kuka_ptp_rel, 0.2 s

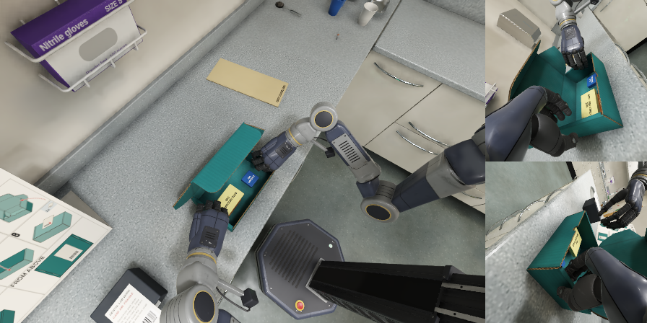R joints -48 15 51 103 29 -91 -100, 459 -70 57, 46 2 -89, -4 100 0, 3, tips 16 38 124, 22 56 125, 6 56 125, -13 56 122, -27 53 109. L joints 69 28 -61 106 68 -83 -64, 452 177 119, 28 -15 -95, -31 92 -24, 30, tips 15 -24 124, 21 -70 125, 4 -69 125, -13 -70 121, -27 -72 109. Torso joints 669. Base. Camera 375 218 694, 19 -36 -91, -80 -59 6

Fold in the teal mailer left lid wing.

R: PTP_REL {A1 0.00, A2 -0.05, A3 0.02, A4 -0.03, A5 0.05, A6 0.05, A7 -0.03}
R: GRIP(0.0)
L: PTP_REL {A1 1.11, A2 -1.18, A3 1.72, A4 -0.30, A5 0.72, A6 0.14, A7 5.36}
L: GRIP(30.2)
